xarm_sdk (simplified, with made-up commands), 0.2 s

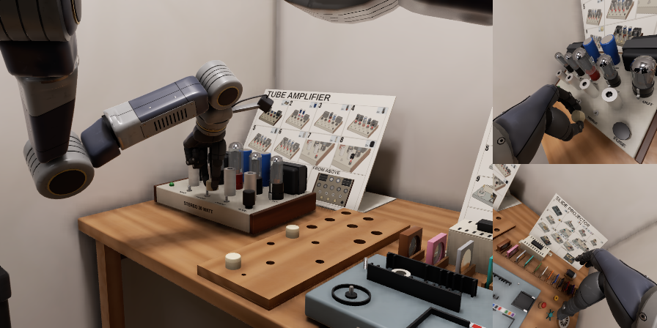R 481 -313 332, 0 0 -100, 100 0 0, 96, tips 15 -12 123, 21 106 124, 4 106 125, -13 107 122, -28 104 102. L 484 343 97, 0 0 -100, -46 -89 0, 19, tips 15 -30 124, 24 -64 126, 7 -64 125, -10 -43 56, -22 -42 51. Base. Camera -147 -355 342, 71 67 -22, 69 -73 0
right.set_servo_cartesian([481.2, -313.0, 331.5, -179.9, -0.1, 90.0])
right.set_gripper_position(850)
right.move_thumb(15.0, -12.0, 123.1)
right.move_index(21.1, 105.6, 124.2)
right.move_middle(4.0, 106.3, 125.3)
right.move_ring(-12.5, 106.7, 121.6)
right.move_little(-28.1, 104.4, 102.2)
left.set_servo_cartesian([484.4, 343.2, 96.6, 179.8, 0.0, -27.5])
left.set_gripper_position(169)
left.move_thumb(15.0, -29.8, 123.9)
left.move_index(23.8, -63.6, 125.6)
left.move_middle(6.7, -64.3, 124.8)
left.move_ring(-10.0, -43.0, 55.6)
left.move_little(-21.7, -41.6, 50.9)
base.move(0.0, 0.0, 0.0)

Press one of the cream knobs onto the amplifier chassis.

right.set_servo_cartesian([481.3, -313.1, 331.8, -179.9, -0.2, 90.0])
left.set_servo_cartesian([495.4, 388.1, 96.6, 180.0, 0.0, -18.5])
left.set_gripper_position(38)
left.move_thumb(15.9, -40.1, 121.0)
left.move_index(22.9, -58.2, 123.4)
left.move_middle(6.1, -60.0, 123.3)
left.move_ring(-10.3, -42.4, 55.7)
left.move_little(-21.3, -41.6, 50.9)
base.move(-0.1, 0.0, 0.0)
